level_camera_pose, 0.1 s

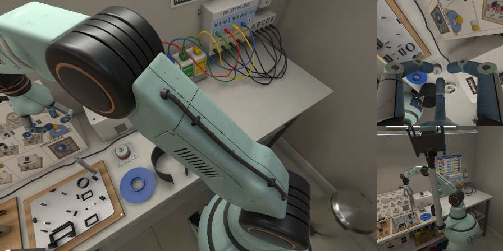R -407 472 309, 0 100 0, 46 0 89, 27, tips 0 -21 133, 19 11 132, -19 11 133. Base. Head -32 58. Camera 695, 0 85 53, 100 0 0
R398618327500600500546500589027t500500500i500500500m500500500 B500500500 E500500

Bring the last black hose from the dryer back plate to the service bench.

R399619327500600500547500588028
